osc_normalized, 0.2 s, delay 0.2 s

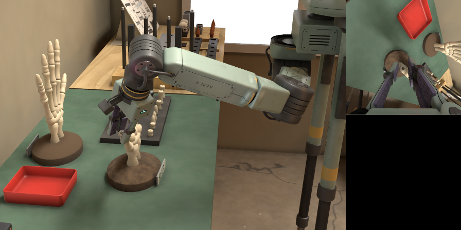R 645 413 978, 31 -36 -88, 68 -55 47, 23. Base. Camera 386 1456 1491, 12 -91 -40, -99 -14 1

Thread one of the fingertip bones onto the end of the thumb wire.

[0.167, 0.043, 0.129, 0.035, 0.014, 0.041, 0.61, 0.000, 0.000, 0.000]
